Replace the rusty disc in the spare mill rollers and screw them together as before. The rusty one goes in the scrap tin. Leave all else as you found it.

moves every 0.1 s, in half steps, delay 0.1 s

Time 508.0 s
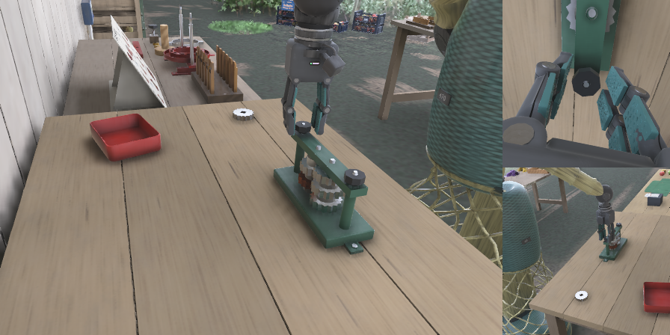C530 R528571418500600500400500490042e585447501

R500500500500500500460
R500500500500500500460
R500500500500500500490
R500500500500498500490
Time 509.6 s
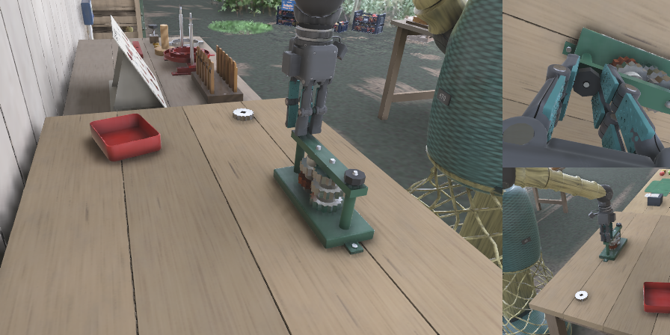C530 R528571418499600500544501410027e557466525

R499500501499396499500e457556531
R499500501500396500500e457556528
R499500501500396500500
R497500503501396499500e467552521
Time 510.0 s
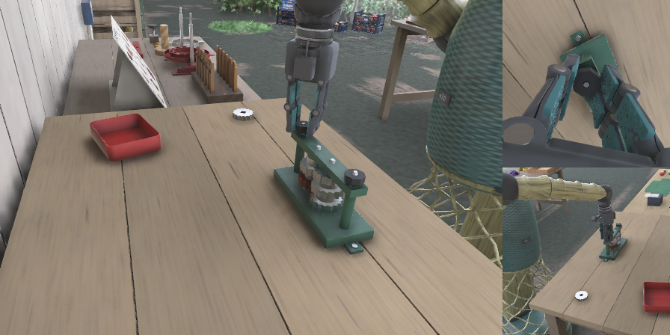C530 R528571418499600500591501458027e548478531

R497500503501396499500
R497500503500396500500e474548516
R497500503500396500500
R497500503500396500500e476548513
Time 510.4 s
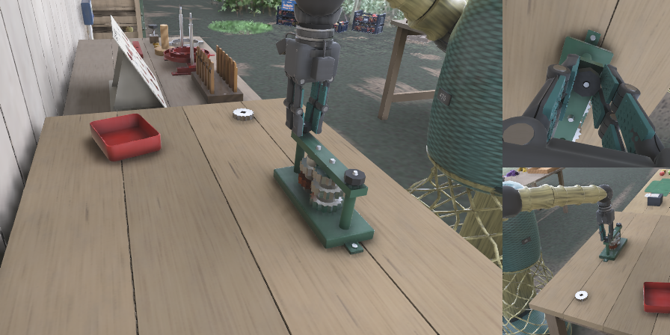C530 R528571418500600500590500543027e542488535

R497500503500396500500
R496500502500396500500e479544508
R496500502500394500500e480544506
R496500502500394500500e483542506
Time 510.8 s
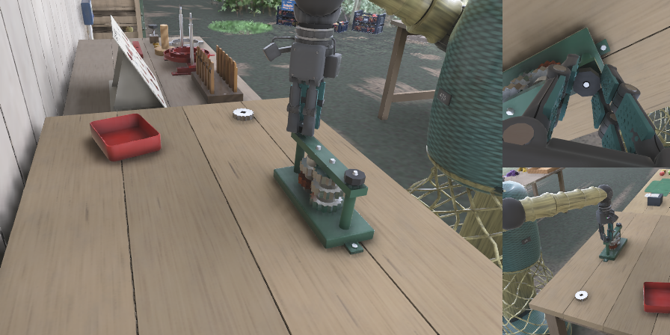C530 R528571418500600500533500594027e537498537

R496500502500396500500e486538506
R496500502500396500500e487536505
R496500502500396500500e487536505
R496500502499398501500
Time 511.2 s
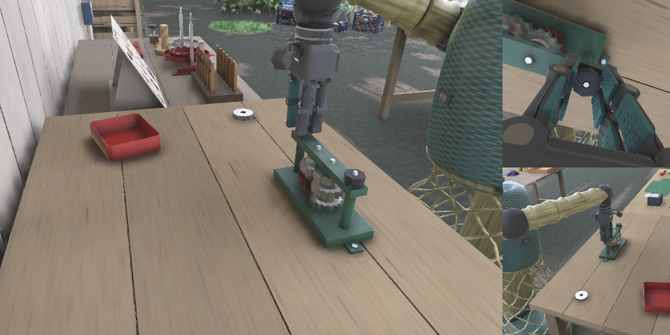C530 R528571418501600500456500590027e534506538

R496500502499426501500e493522502
R496500502500468500500
hold
hold
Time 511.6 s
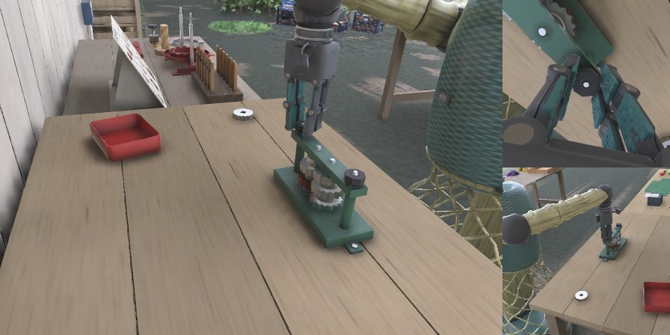C530 R528571418501600500423500563027e532511538

R496500502500500500515
hold
hold
hold
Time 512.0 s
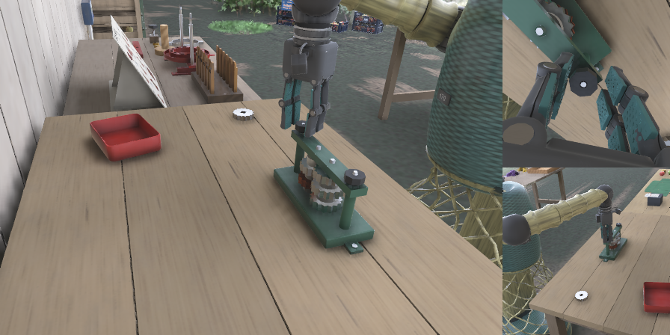C530 R528571418501600500422500563042e532512539

R501500499500514500500
R501500499500554500500e506482500
R500500500501588501500e510470498
R503498500500602500500e511466497
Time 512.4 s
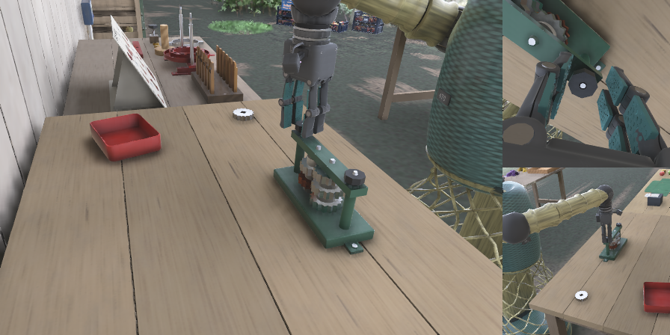C530 R528571418500600500442500581042e533510538

R503498500500604500500e513464498
R500498500500604500500e514462497
R500500500500606500500e515462495
R501500499500606500500e515462495
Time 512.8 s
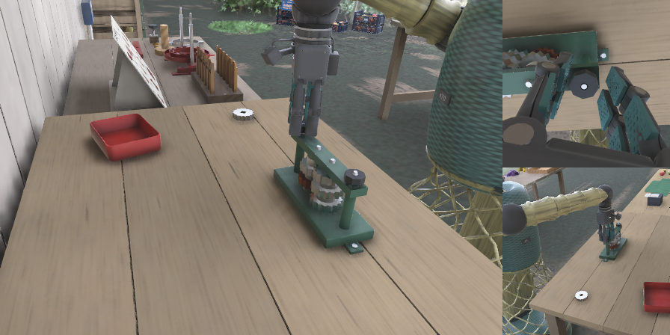C530 R528571418500600500516500599042e535502538

R501500499500604500500
R501498499500604500500e520458491
R501498499500604500500
R500500500500604500500e521458489
